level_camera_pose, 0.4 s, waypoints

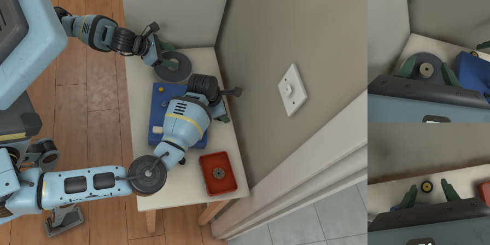R 224 924 511, 49 87 9, 19 -1 -98, 61. L 40 899 718, 82 55 17, 20 1 -98, 65. Base. Camera 984, 8 89 45, 100 -9 0
R556731378549587509519499402061 L510725429582555517520501402065 B500500500

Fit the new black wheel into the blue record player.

R557733381547588509519500402061 L510725429582555517519501402065
